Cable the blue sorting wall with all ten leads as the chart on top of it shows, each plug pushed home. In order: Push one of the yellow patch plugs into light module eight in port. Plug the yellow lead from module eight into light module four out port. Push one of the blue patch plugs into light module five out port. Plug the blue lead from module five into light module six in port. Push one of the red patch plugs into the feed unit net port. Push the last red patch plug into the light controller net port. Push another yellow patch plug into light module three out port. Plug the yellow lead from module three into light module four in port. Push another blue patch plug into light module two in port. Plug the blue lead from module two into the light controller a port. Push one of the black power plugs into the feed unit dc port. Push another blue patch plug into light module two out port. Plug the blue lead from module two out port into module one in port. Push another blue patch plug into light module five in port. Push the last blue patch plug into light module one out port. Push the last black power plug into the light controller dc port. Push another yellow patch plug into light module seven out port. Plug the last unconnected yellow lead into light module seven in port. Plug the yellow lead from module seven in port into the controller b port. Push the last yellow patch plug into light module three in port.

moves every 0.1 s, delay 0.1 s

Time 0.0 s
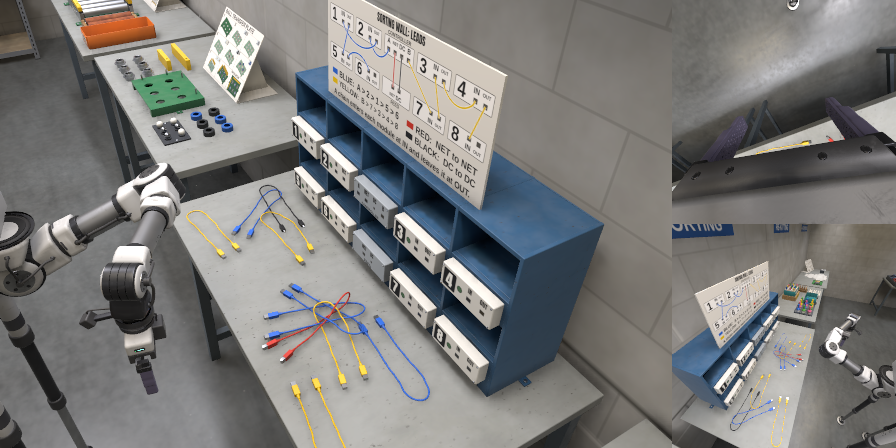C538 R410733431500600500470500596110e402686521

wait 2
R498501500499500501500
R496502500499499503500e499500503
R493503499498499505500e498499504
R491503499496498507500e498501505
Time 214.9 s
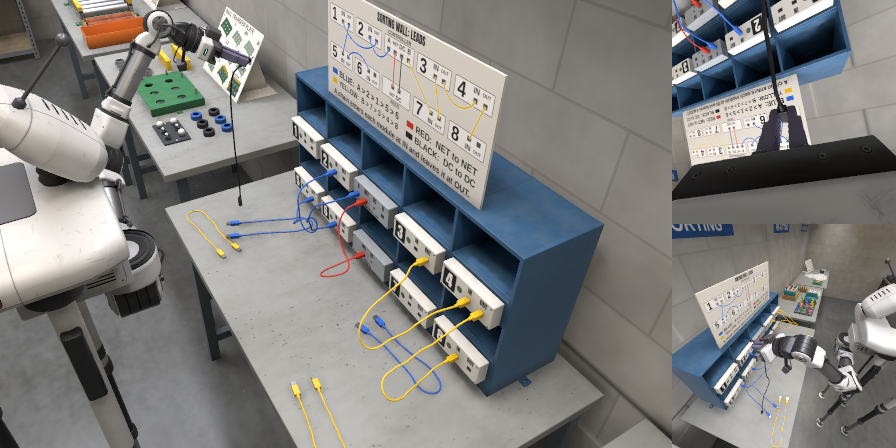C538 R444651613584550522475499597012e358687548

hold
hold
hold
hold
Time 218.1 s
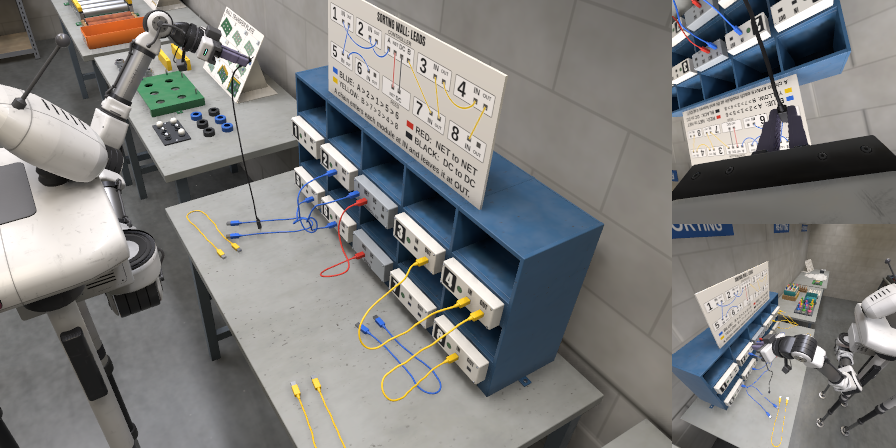C538 R444651613584550522475499597012e358687548

R509502479499500503500
R515504465499500505500e490495494
R519505455498500507500e490492492
R522506448498501508500e491489491
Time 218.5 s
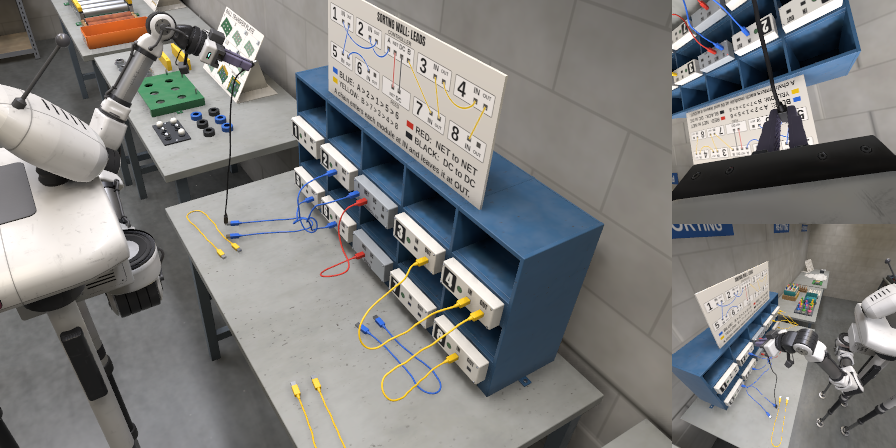C538 R447652605582553522474500597012e356686547

R523508446497501508500e495488492
R524512445497501508500e496488492
R524517446497501508500e498490494
R524523448498501508500e499492495
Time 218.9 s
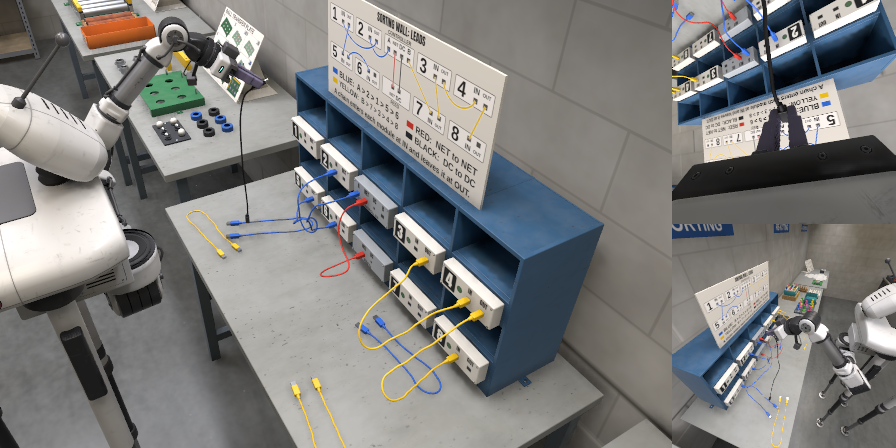C538 R456655584576562520475500597012e353682544

R524527450498502507500e501493497
R523533454498502507500e501496498
R521536456498502506500e502497500
R520541459498502506500e508506507
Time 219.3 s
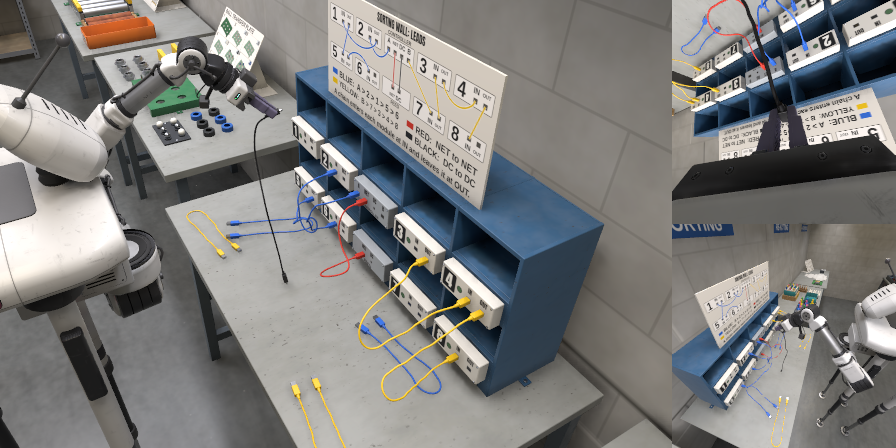C538 R465666564569570517476500597012e353679542

R520542460498503506500e513511513
R521543461498503506500
R521542461498502506500
R520543460498502506500
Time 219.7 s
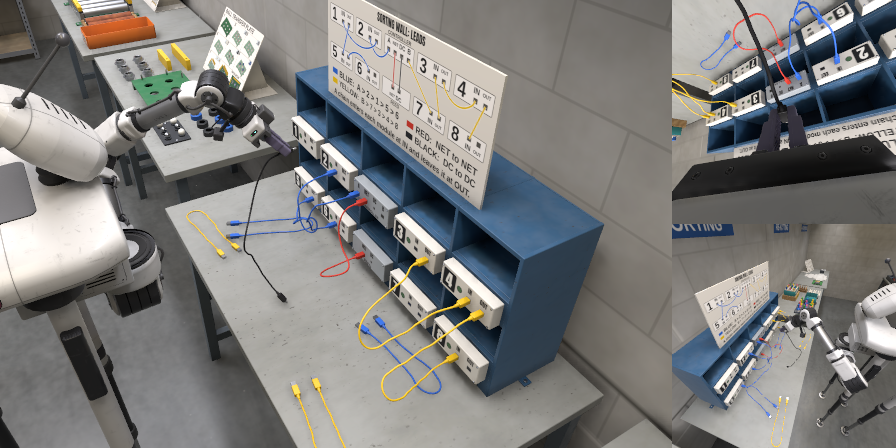C538 R474683548563576513479500598012e357681546

R520543461499502506500e525504512
R520544463499502506500e528505513
R521545464499501506500e531503512
R521547466499500505500e536509514
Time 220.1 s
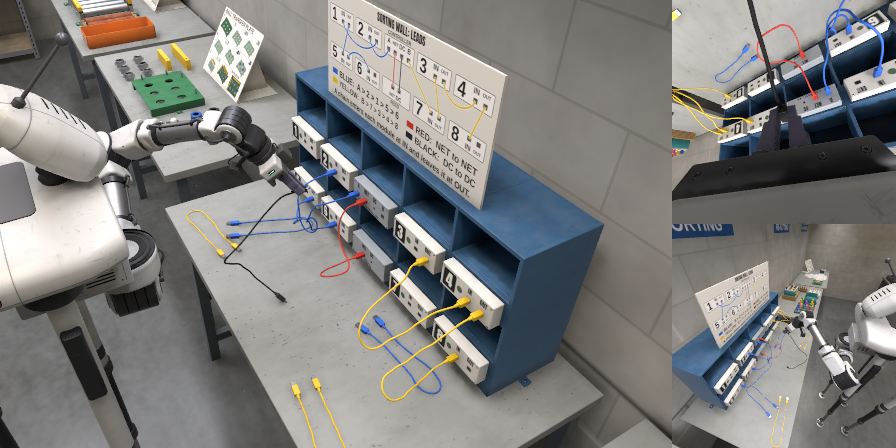C538 R482700532557581511481500598012e366682550

R522550467499499504500e538509513
R523554470499498503500
R523556472499497503500
R522557475499496502500e543508506
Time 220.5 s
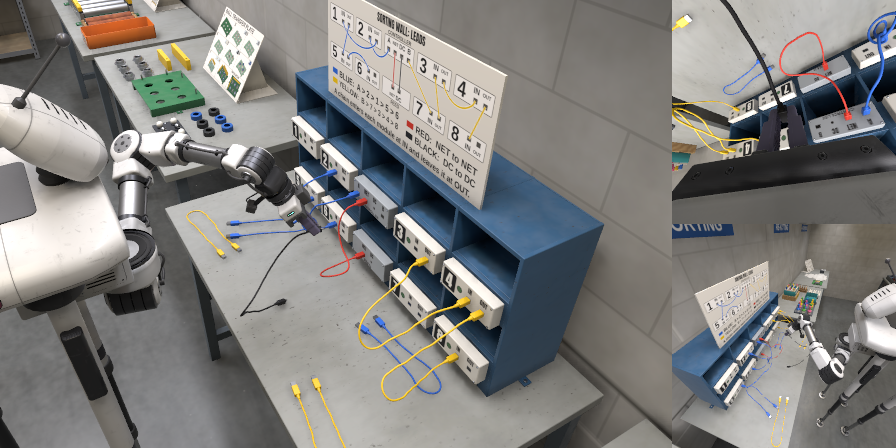C538 R491721519552585511480500598012e381684554

R523559478499495502500e548522509
R525559481500494501500e552526507
R526557483500494501500e551523503
R528550492500493501500e545518499
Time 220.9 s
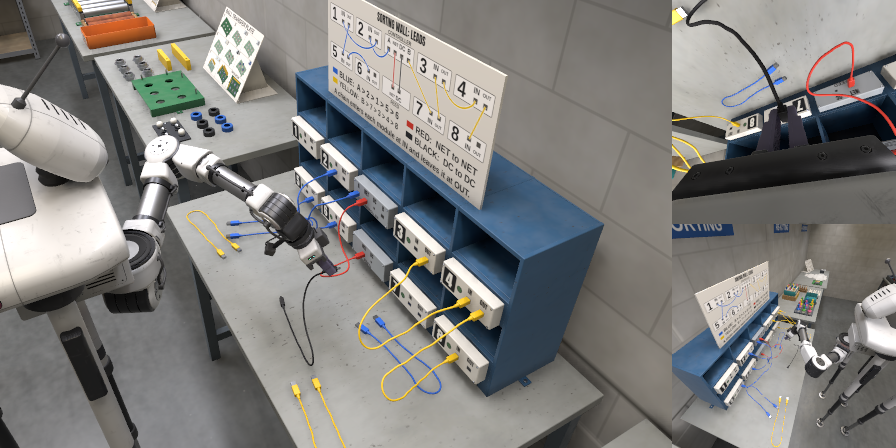C538 R500744510549586513474500596012e400691558

R530543502500492501500e540519497
R533535512500490500500e533519497
R534530517500490500500e531519495
R532526523500490500500e523515496
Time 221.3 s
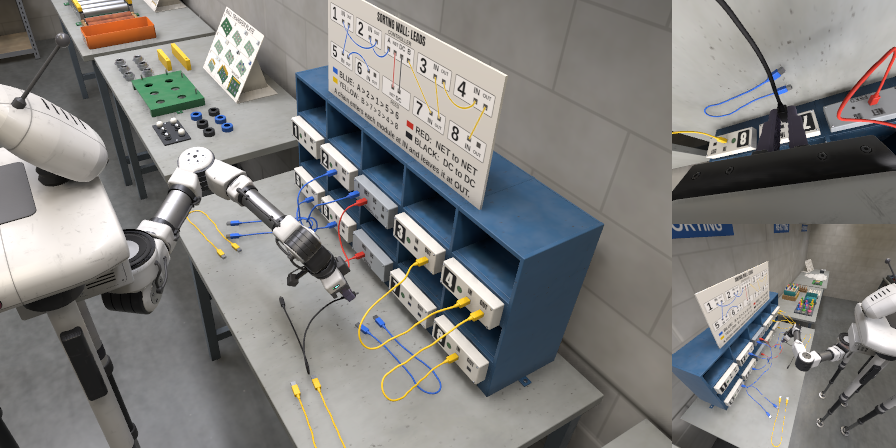C538 R512762509546587518463500593012e417698557

R528523527500491500500
R517517533500493499500
R506510537
R496505539500498500500e480504507
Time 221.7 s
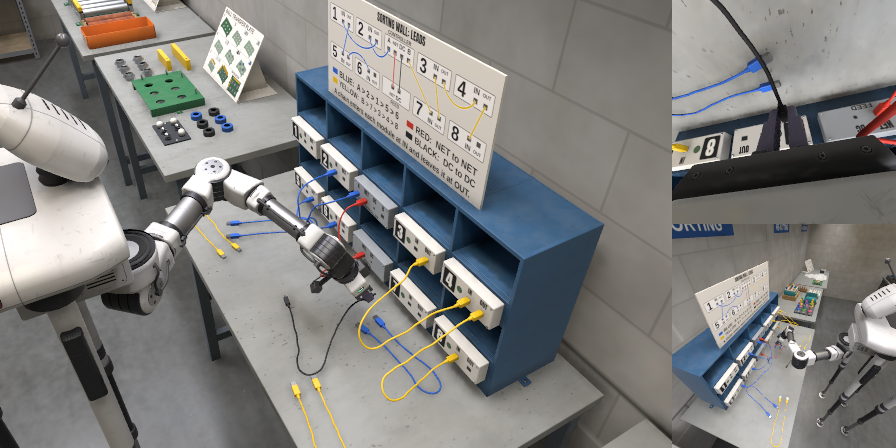C538 R523772519544587524452500588012e424705556

R493503539e477499507
R491503538e477499506
R492502537e476500506
R493502533
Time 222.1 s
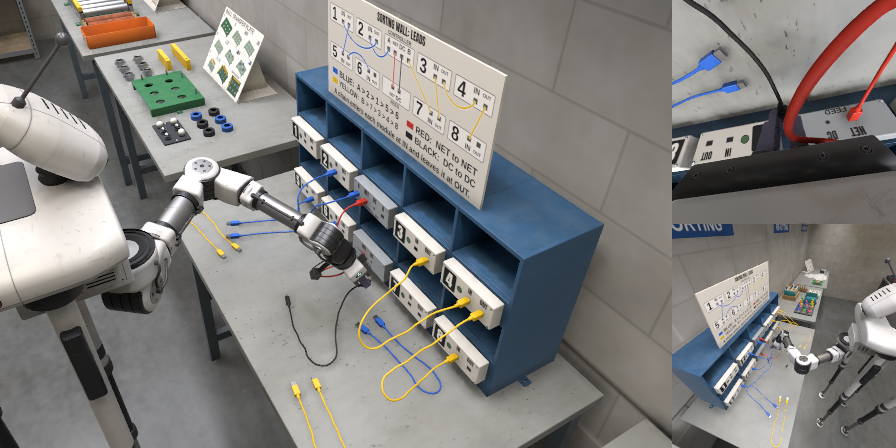C538 R521774535543587524450500587012e415706558

R495502529
R496502523
R497501518
R498500511
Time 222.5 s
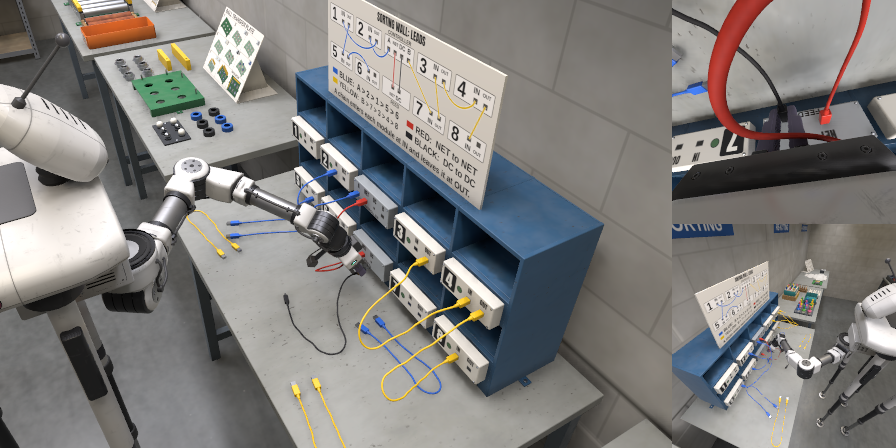C538 R519775547543587524450500587012e409707560

R500500505
R500500502
hold
hold
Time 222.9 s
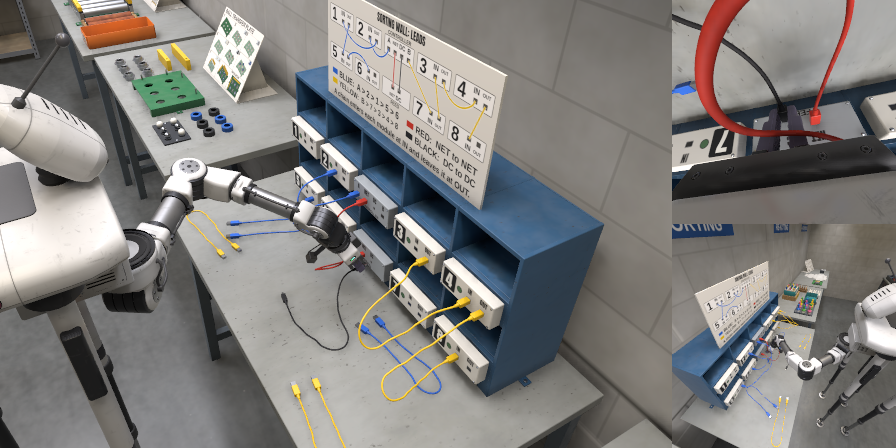C538 R518775550543587524450500587012e407707560

hold
R503500503500501501500
R505500505500501502500e505497499
R506500505e508495498
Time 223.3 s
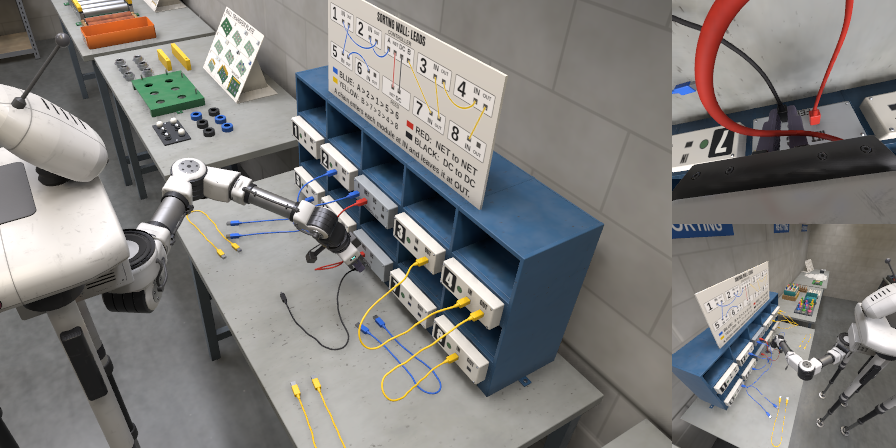C538 R519775550543587524451500587012e407707560

R506499504e505498499
R506500504e506501499
R506500504
R506501504
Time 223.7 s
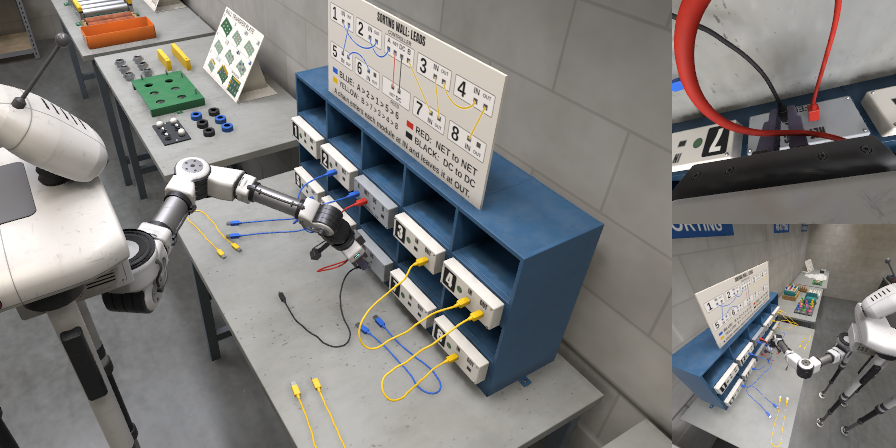C538 R521775552542588524451499587012e410707559

R506501504
R507501505
R508501506501500499500
R510502506501500498500
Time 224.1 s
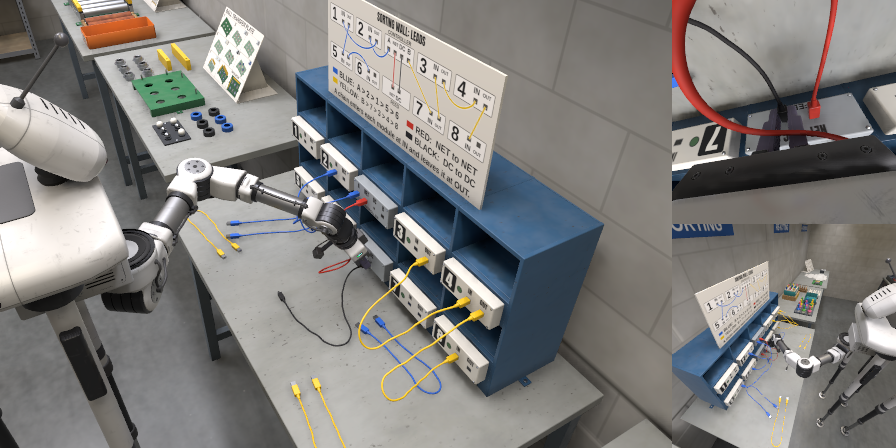C538 R523775553541588523451499587012e412707559

R511502507
R510502507
R510502507
R510502507502500497500
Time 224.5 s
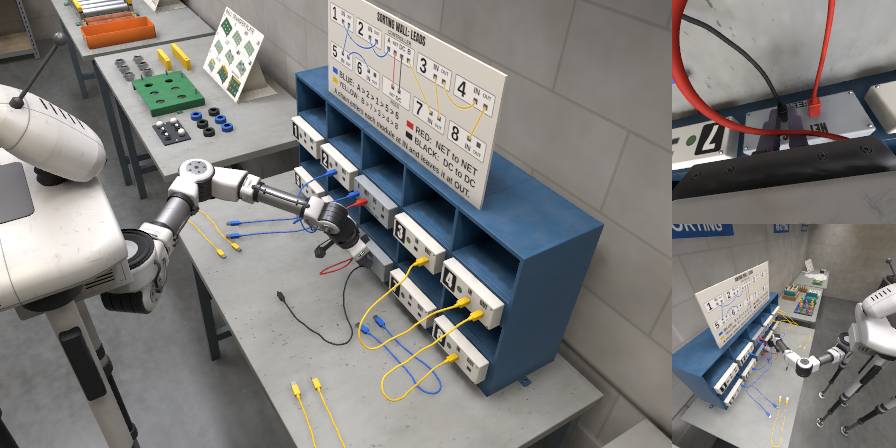C538 R524775553541588523451500587012e413708559

hold
R506502505501500498500
R503501503
R500501501501500499500
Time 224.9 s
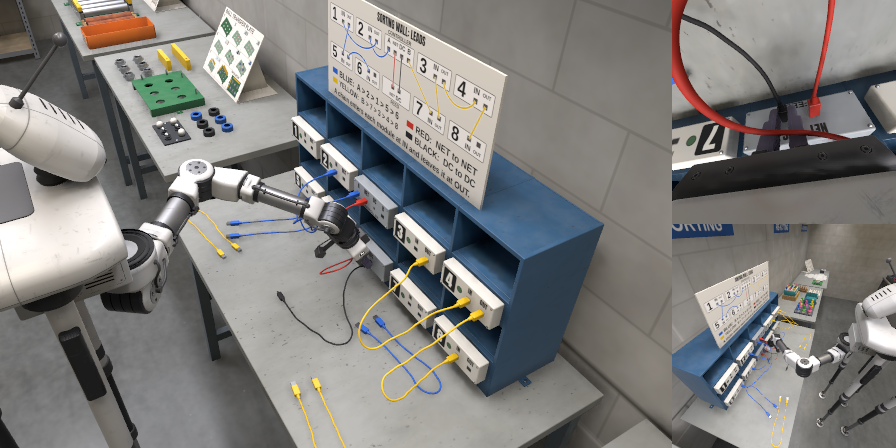C538 R524775553541588523451499587012e413708559

R497501499
R497500499
hold
hold
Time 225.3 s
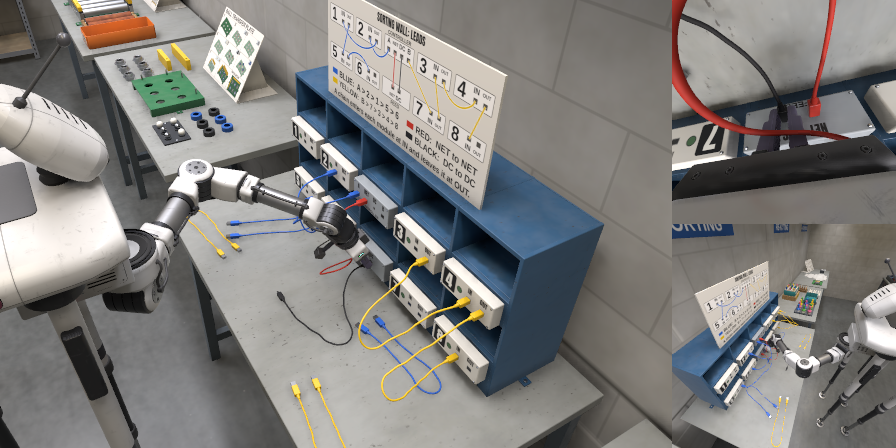C538 R524775553542587524451499587012e412708559

R500499500500500500500
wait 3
R499499500500500500516
hold
hold
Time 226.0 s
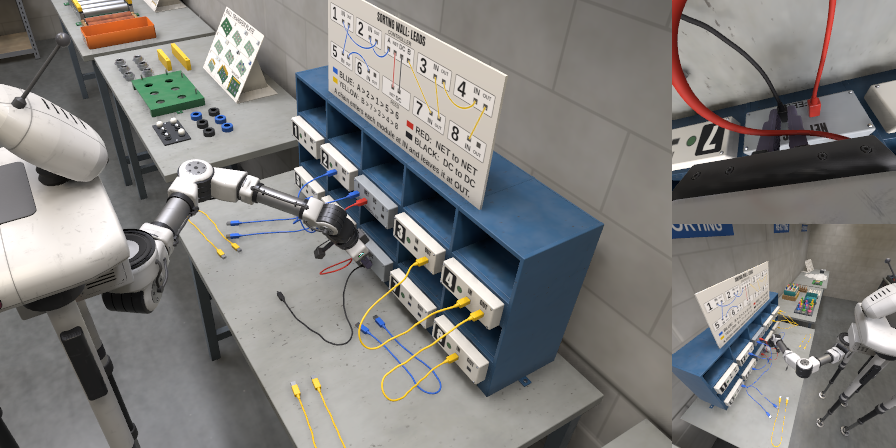C538 R524775553542587524451499587012e412708559

hold
hold
hold
R497498498
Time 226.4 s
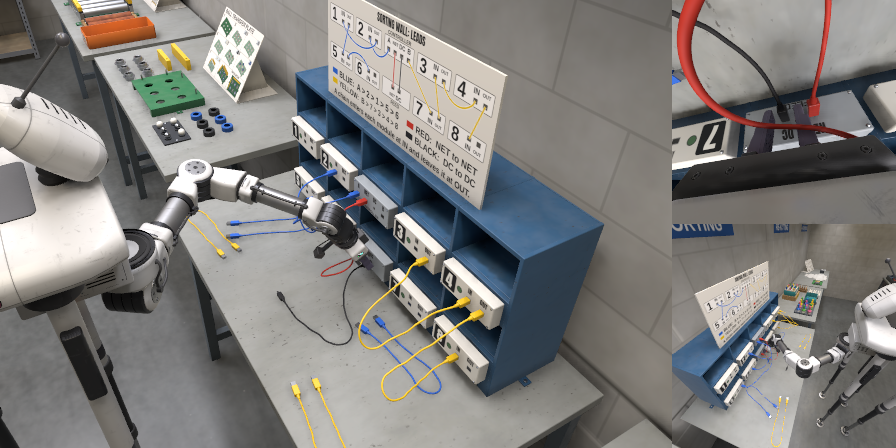C538 R523774553542587524451499587028e411708559

R491490495499500501500
R482484490
R471482484e476486502
R460482480500498500504e469482501
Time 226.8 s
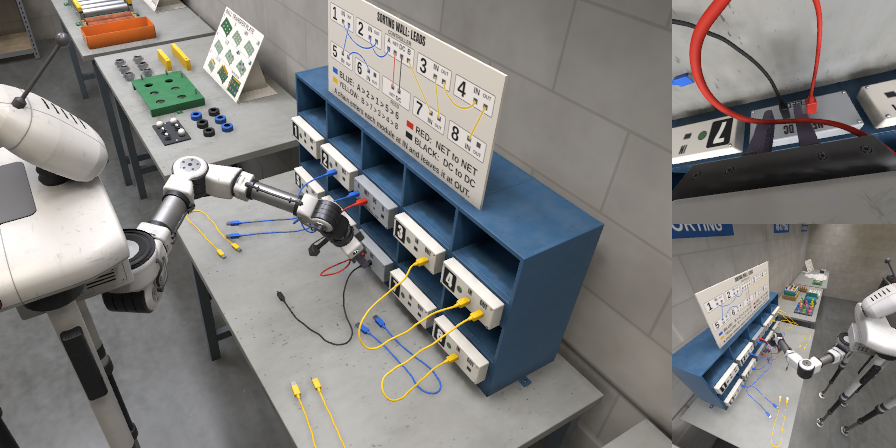C538 R518770551542588524451499587028e409706560

R453475479500494500500e465477499
R450468481500488500500e464474497
R450460485500483500500e466470494
R451458493500478500500e468468491
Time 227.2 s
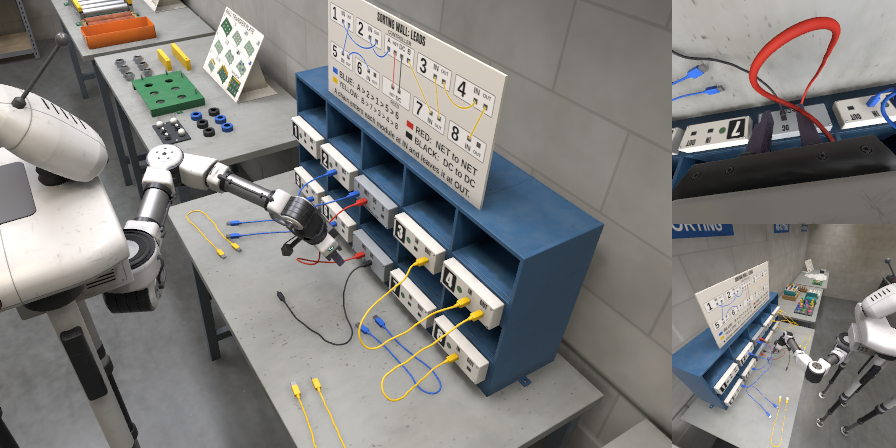C538 R500759543539587529442499581032e395697559

R449462503499472500500e469470489
R448471514499467500500e470489494
R450482525500464500500e474501497
R453492532500463500500e478500496
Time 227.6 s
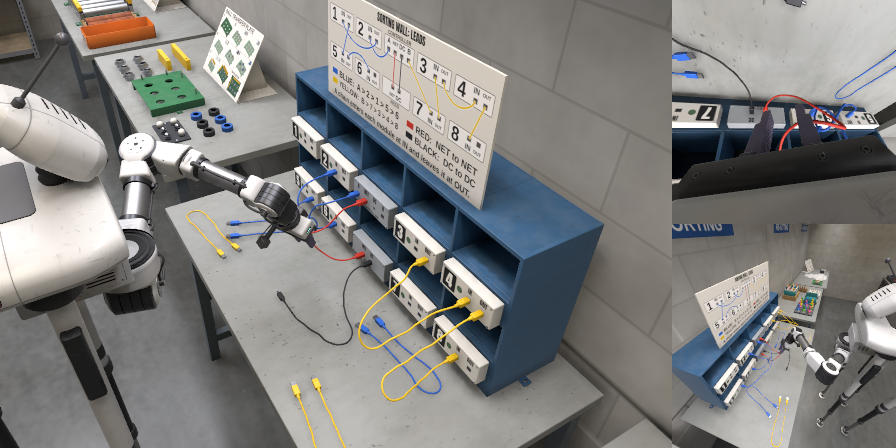C538 R479745545526587541415500553032e382687556

R455497536500463500500e480495494
R456498537499463500500e481492493
R456500537499463501500e483494494
R457501539500462501500e486496495
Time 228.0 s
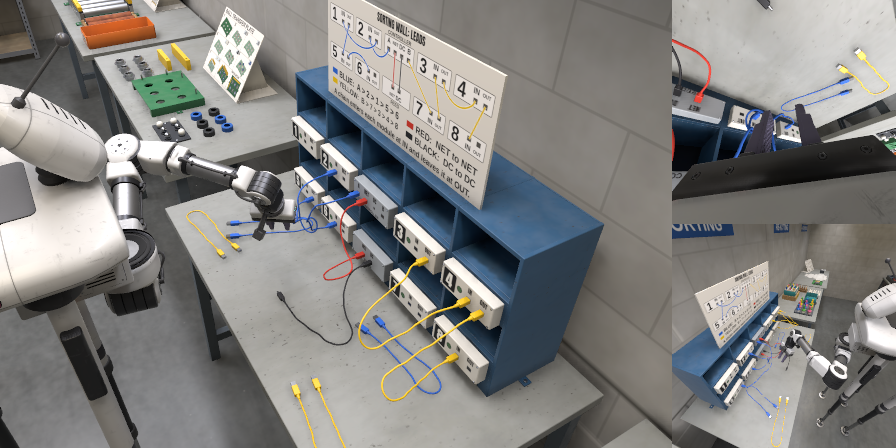C538 R461744559503587548400501505032e373687554

R459503540500462501500e489498496
R462505542500463500500e492501498
R466509544500464500500e497503500
R470514547500464500500e504502502
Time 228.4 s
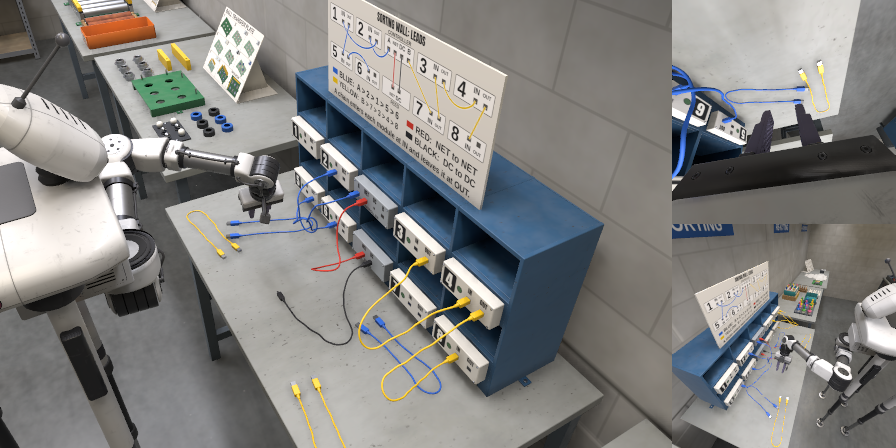C538 R445745575478588543411501454032e368686552

R473517549500463500500e510504504
R474518551500463500500e513512508
R475520551500464500500e516518510
R476523551500465500500e518522511
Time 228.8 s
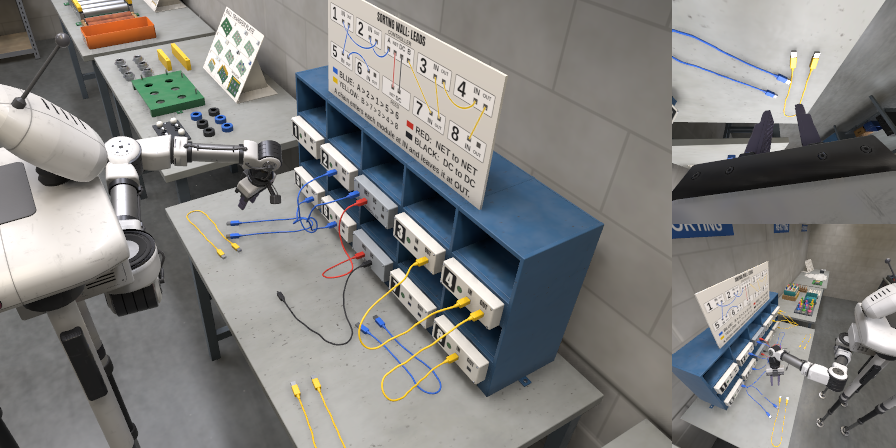C538 R434752595460588526446500416032e371688554

R477529548500467500500e522526512
R480534542500471500500
R484539533500477500500
R487541525501483500500
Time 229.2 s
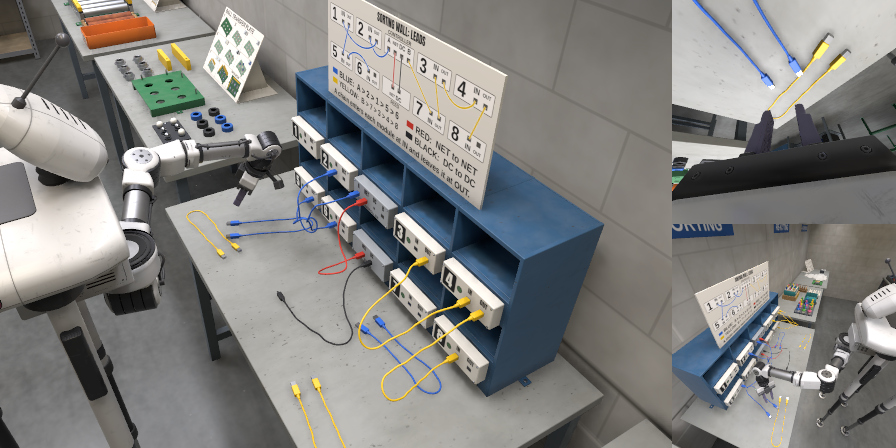C538 R425764614452588506488500401032e378698558

R491542519501489500500
R493539514501493500500e510523503
R497530509500496500500e510516502
R497519505500497500500
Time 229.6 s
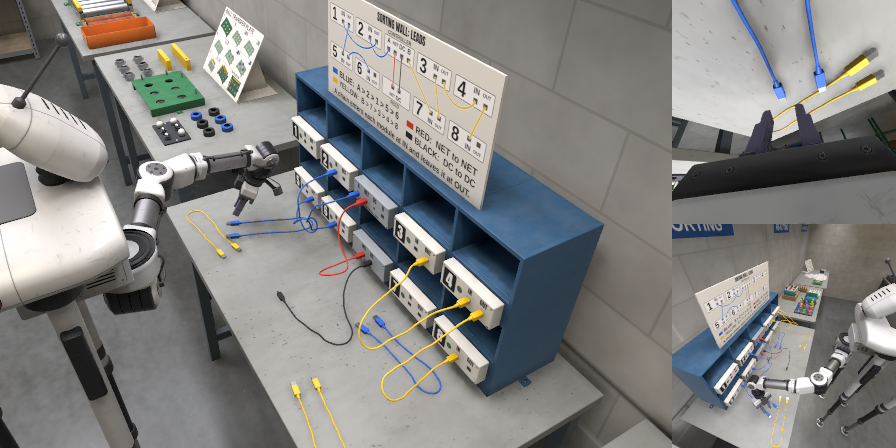C538 R421779621452588498504500400032e384710561

R500509502
R499504501
hold
R500501500
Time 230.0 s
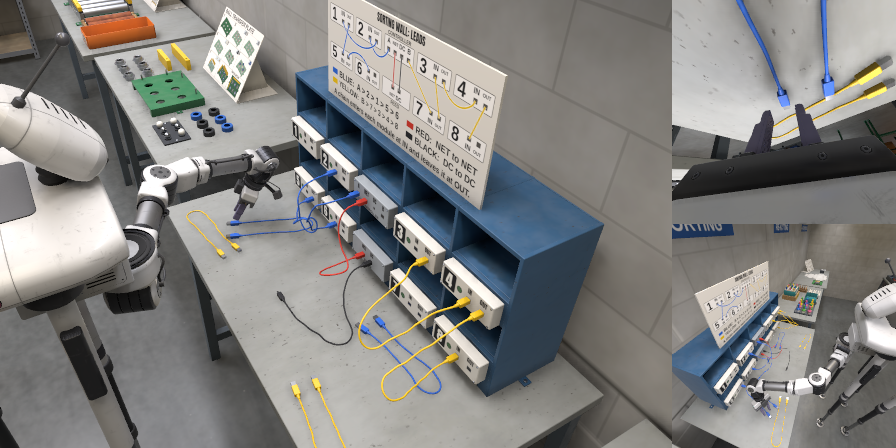C538 R421783622452588497505500400032e386713561

hold
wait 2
R497507499500499501500
R494514499500497503500
R494517498
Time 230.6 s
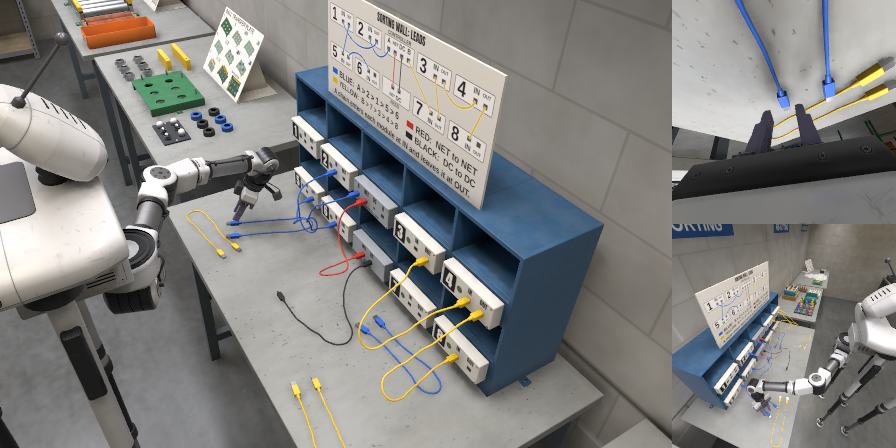C538 R420785621451587497506500400032e386714561

R497515499500499502500
R498513499
R500511500
R500506500
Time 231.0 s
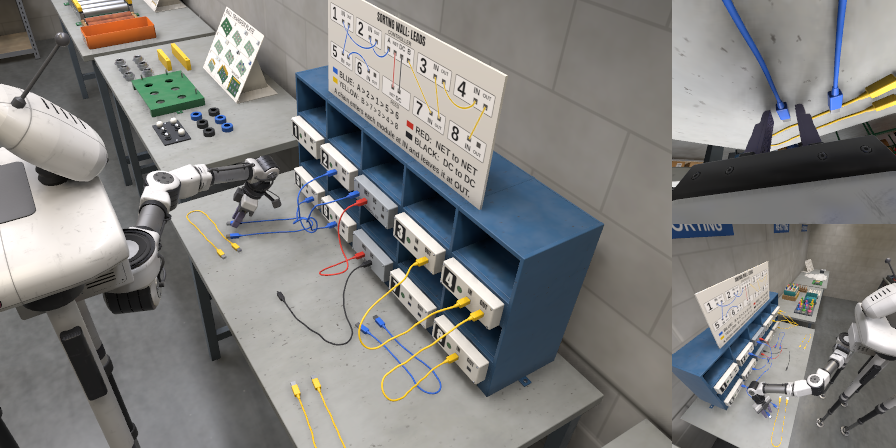C538 R419791621449586496508500400032e387718561

hold
hold
R500503500500499500468
hold
hold
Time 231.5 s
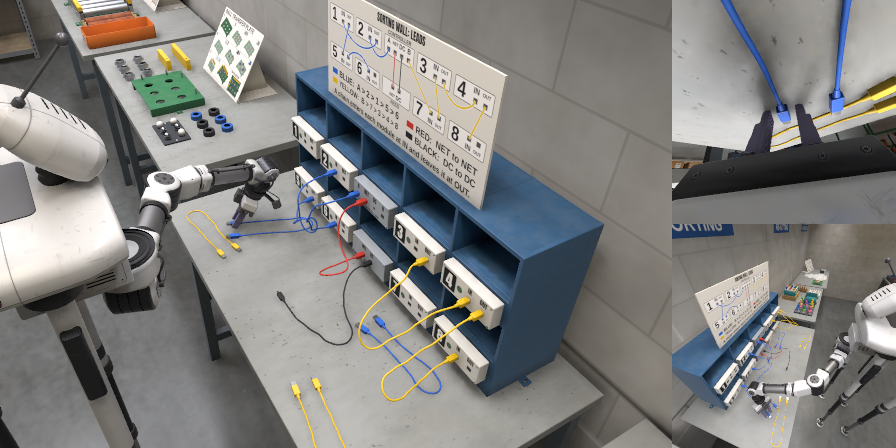C538 R419791621449586496509500400031e387718561

hold
hold
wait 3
R496492501
R492480500500501500500
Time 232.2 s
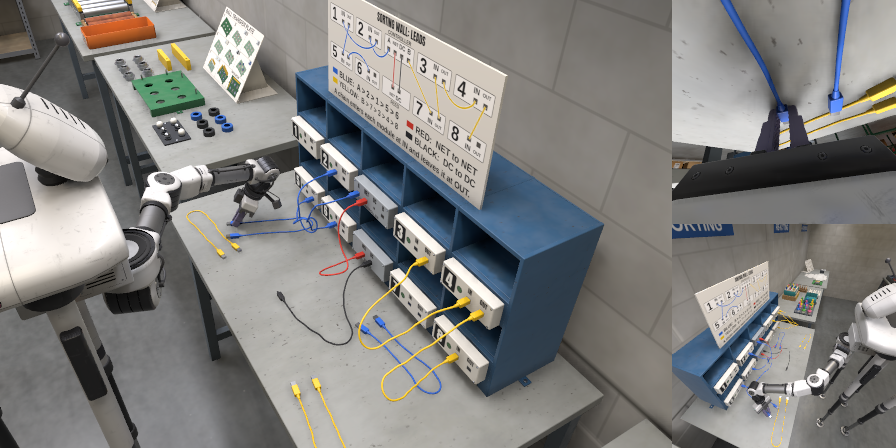C538 R419791621449586496509500400014e387718561

R489465497500504500500e480474497
R488455492500508499500e473466495
R486446486500515499500e463458490
R487441480499522499500e458455485
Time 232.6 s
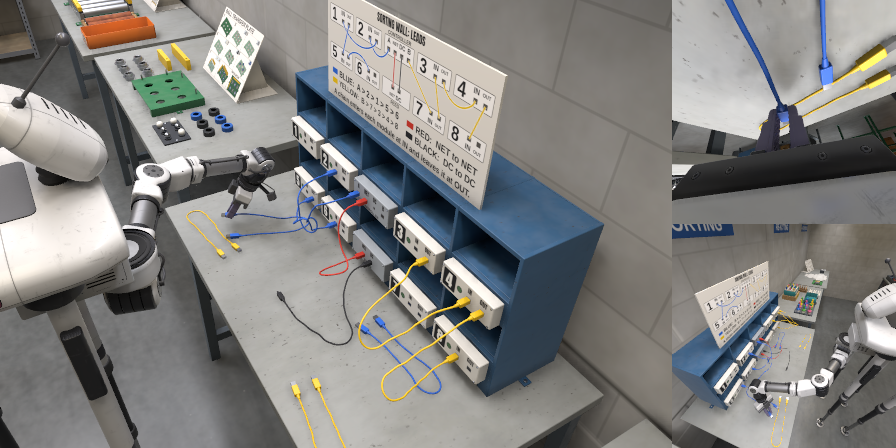C538 R415779620449586499503501400014e380710560

R490437478500527500500e459453480
R495435479500529500500e465455478
R502434482499530500500e473458477
R508434484499530500500e479464478
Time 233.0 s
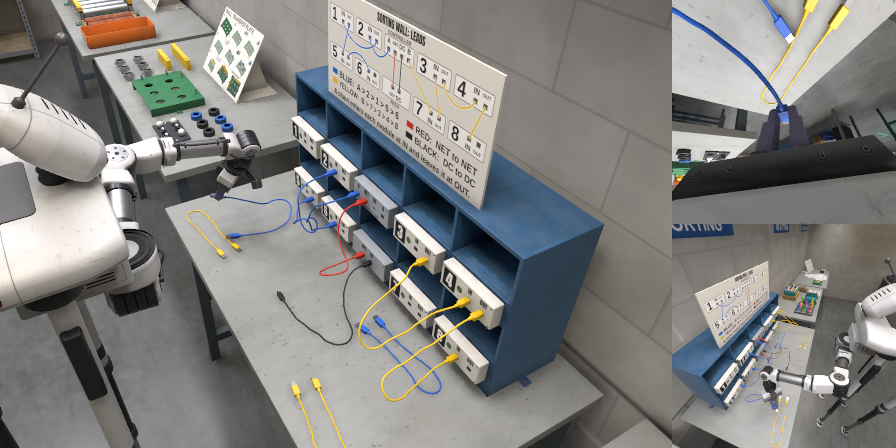C538 R411755611452586517469501405014e364692553

R513434485499530500500e481479483
R515434487500530500500e483489487
R516435488500530500500e486494490
R518437487500531500500e490496493
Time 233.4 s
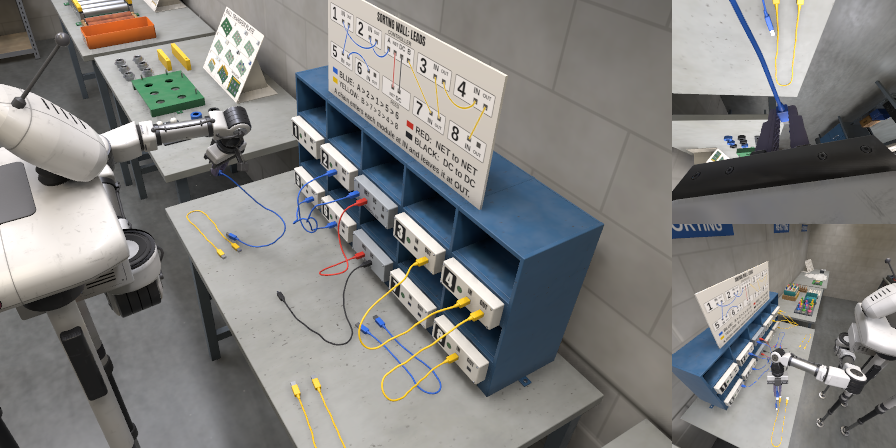C538 R415728605463587534433500426014e356681545

R524443485500534500500e494496495
R530453484500536500500e497495496
R539468482501537500500e502497499
R546482481501537500500e506502504
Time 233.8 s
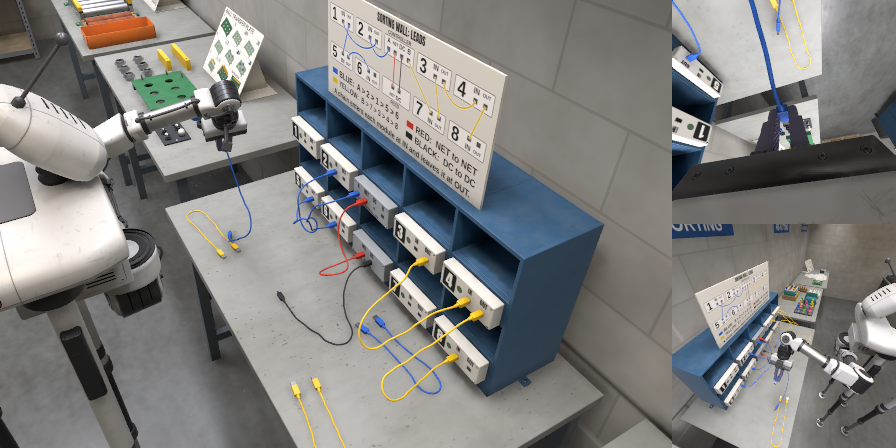C538 R425706599482587547407500465014e353679543

R552496480500537500500
R555504479500538500500
R556509479500538500500
R557511479500537500500
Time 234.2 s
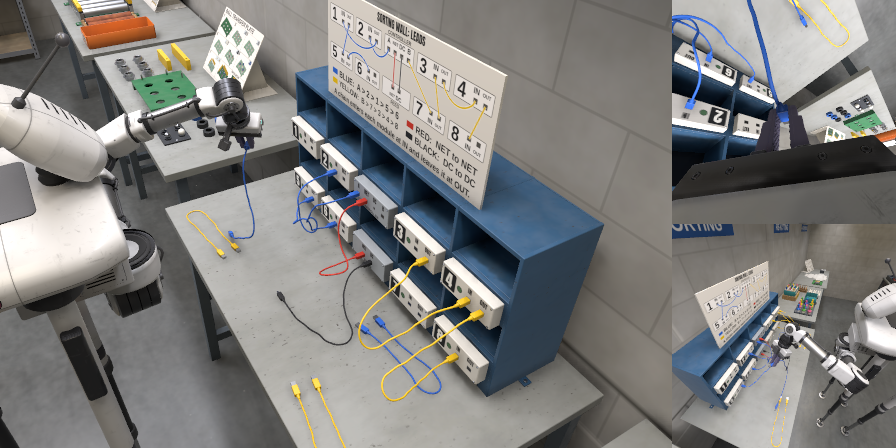C538 R444702591508586550401500516014e356682546

R557517480500536499500
R557525481500536499500
R553535484500533500500
R549541487500528500500
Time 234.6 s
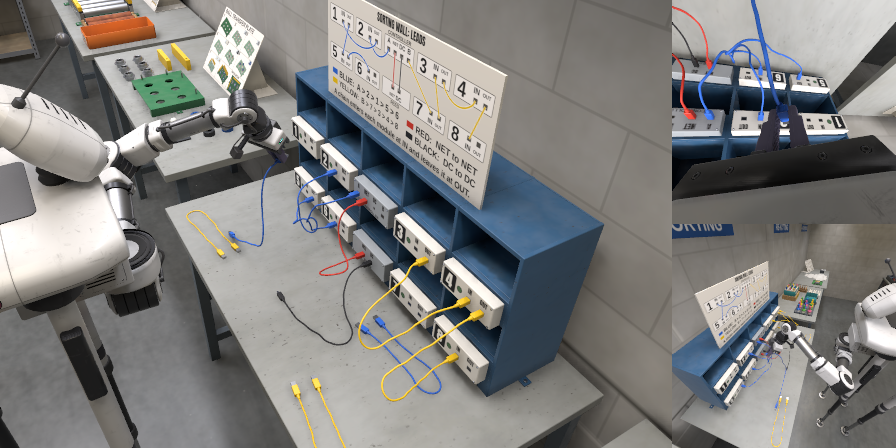C538 R467709583531587539422500562014e365693554

R543539493500521500500
R539532499500516500500e525520509
R536521507500510500500e525509506
R533513511500506499500
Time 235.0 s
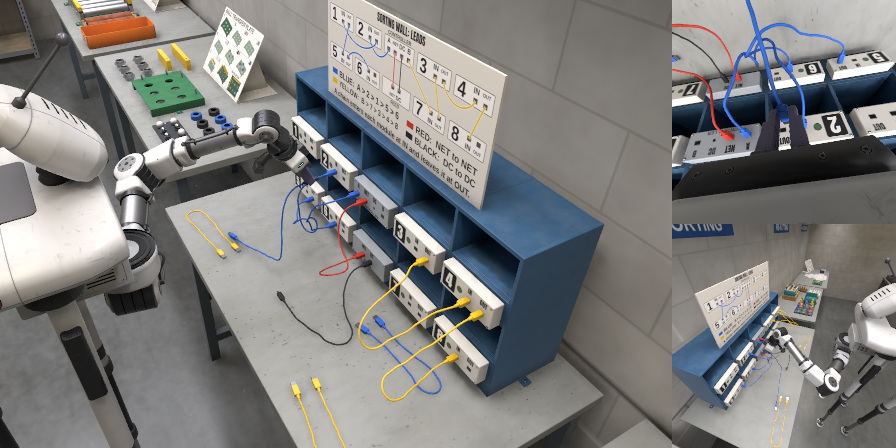C538 R486723580542587527446500584014e376704559

R526507511
R518503509
R510501506
R505500503
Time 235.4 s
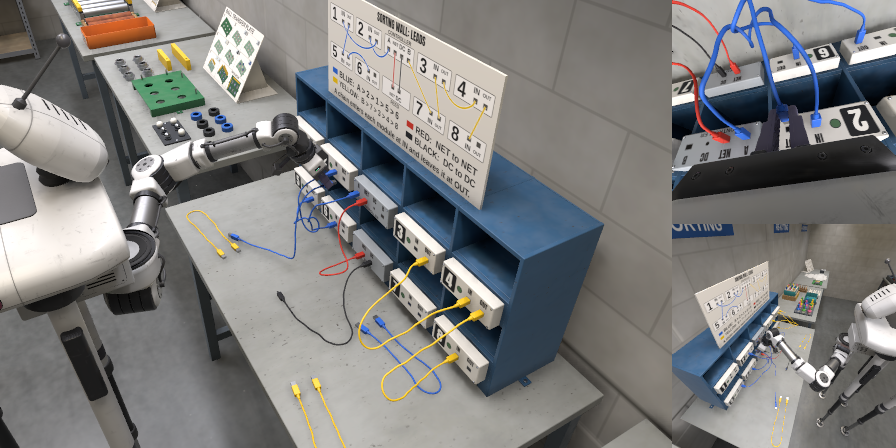C538 R497727584544587524451500587014e385705560

hold
R500499501
hold
hold
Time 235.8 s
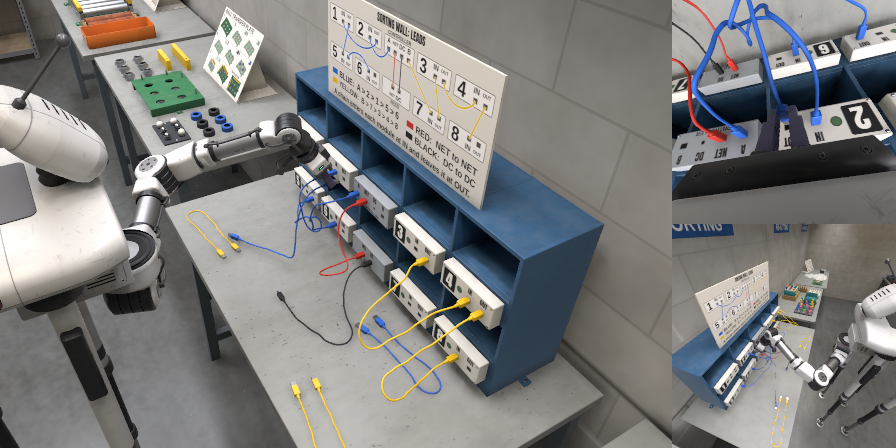C538 R498727585544586525451500587014e387706560

hold
R503499501501500501500
R507499503
R508499503
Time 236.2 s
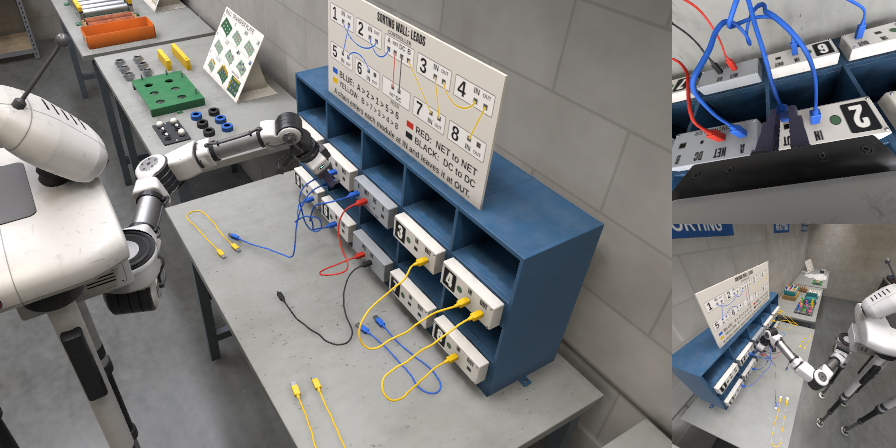C538 R499727585543587525451499587014e387705560

R507500503
R506500504
R506500504
R506500503
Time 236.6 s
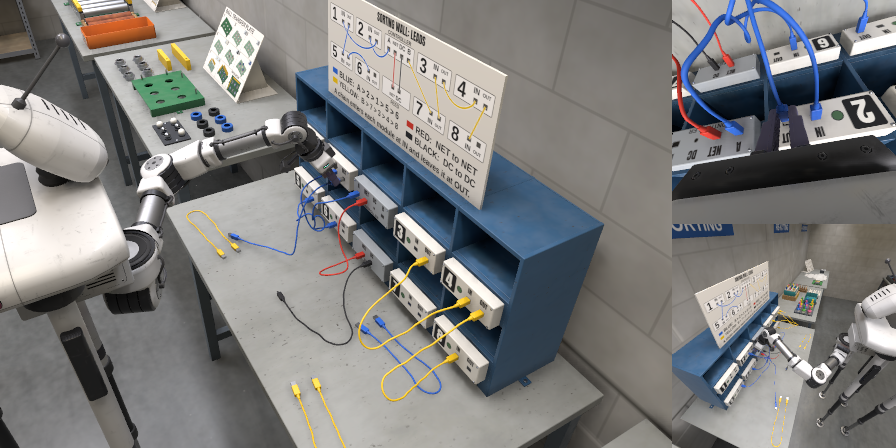C538 R502727586543587525451499587014e390705561

R507500504
R508500505
R509501506501500499500e506498500
R509501506e506498500
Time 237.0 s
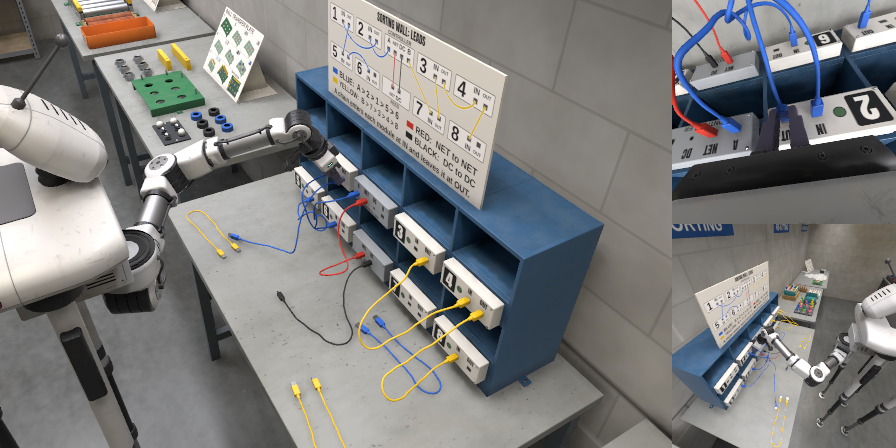C538 R504727587543587525451499587014e393705561

R509502506501500498500e504500500
R509502506
R510502507
hold
